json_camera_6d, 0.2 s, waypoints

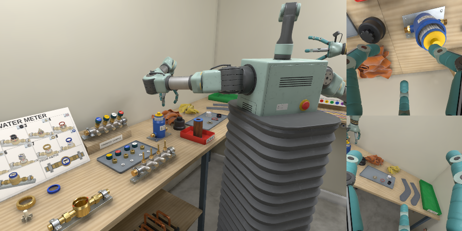R 776 -372 1186, -82 -12 57, 58 -25 78, 142, tips 0 -82 147, 71 41 147, -71 41 147. L -43 -91 1339, -8 90 44, -34 39 -86, 91, tips 0 53 146, 46 -27 147, -46 -27 146. Base. Camera 575, 0 -95 -33
{"right": {"position": [0.776, -0.372, 1.186], "rotation": [-0.049, -0.959, -0.279, 0.576, -0.255, 0.776], "gripper": 0.142, "thumb": [0.000, -0.082, 0.147], "index": [0.071, 0.041, 0.147], "middle": [-0.071, 0.041, 0.147]}, "left": {"position": [-0.043, -0.091, 1.339], "rotation": [0.938, 0.213, -0.273, -0.338, 0.388, -0.857], "gripper": 0.091, "thumb": [0.000, 0.053, 0.146], "index": [0.046, -0.027, 0.147], "middle": [-0.046, -0.027, 0.146]}, "base": [0.000, 0.000, 0.000]}

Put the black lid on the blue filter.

{"right": {"position": [0.776, -0.372, 1.186], "rotation": [-0.049, -0.959, -0.280, 0.576, -0.256, 0.776], "gripper": 0.142, "thumb": [0.000, -0.082, 0.147], "index": [0.071, 0.041, 0.147], "middle": [-0.071, 0.041, 0.147]}, "left": {"position": [0.010, -0.103, 1.395], "rotation": [0.923, 0.237, -0.304, -0.378, 0.413, -0.828], "gripper": 0.091, "thumb": [0.000, 0.053, 0.146], "index": [0.047, -0.027, 0.147], "middle": [-0.047, -0.027, 0.146]}, "base": [0.000, 0.000, 0.000]}
